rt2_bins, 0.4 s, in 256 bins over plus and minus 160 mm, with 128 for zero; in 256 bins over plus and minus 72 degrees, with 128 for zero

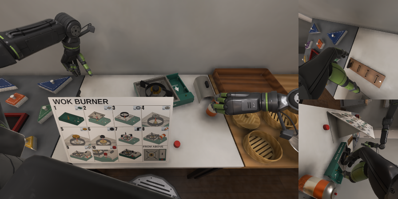R 462 -170 177, 60 36 -71, -51 86 1, 16, tips 15 31 125, 24 62 126, 6 62 125, -10 40 66, -21 39 60. L 483 457 176, -26 -32 -91, -20 -90 38, 96, tips 15 12 123, 23 -106 124, 6 -106 125, -10 -40 66, -22 -38 60. Base. Head 15 53. Camera 95 20 612, 58 16 -80, 26 -97 0

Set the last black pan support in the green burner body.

0 128 128 128 128 128 128 211 128 128 128 128 128 128 128 128 128 128 128 128 128 128 128 88 151 86 165 138 165 0 128 128 128 128 128 128 128 128 128 128 128 128 128 128 128 128 128 128 128 128
